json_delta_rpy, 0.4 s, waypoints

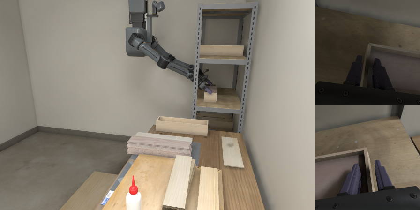R 741 -117 249, 77 0 -63, 0 -100 0, 33. L 740 299 249, 78 0 -63, 0 -100 0, 25. Base. Camera 730 -2235 731, -22 93 -29, 97 24 1

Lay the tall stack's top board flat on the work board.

{"right": {"position": {"x": -7.1, "y": -0.7, "z": 8.4}, "rotation": {"roll": -0.1, "pitch": 0.0, "yaw": -0.1}, "grip": 0.97}, "left": {"position": {"x": -8.6, "y": 0.6, "z": 8.7}, "rotation": {"roll": 0.0, "pitch": -0.1, "yaw": -0.1}, "grip": 0.93}, "base": {"forward": 0.0, "left": -0.3, "turn_left": 0.0}}
